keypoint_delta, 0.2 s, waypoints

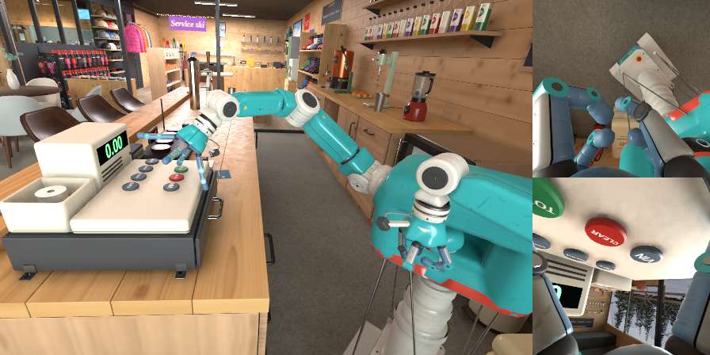R -237 280 658, -60 70 -39, 15 -38 -91, 126, tips 0 -103 101, 104 0 100, 0 104 101, -104 0 101. L 327 398 461, 0 100 0, -75 0 66, 6, tips 0 0 123, 19 0 91, 0 -19 91, -19 0 91. Camera 432, 2 41 91, 100 -5 0

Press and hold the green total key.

R499513499500499500501499501t500498498i501500499m500501499r499500499 L500500500503500496497500502t500500501i500500500m500500500r500500500
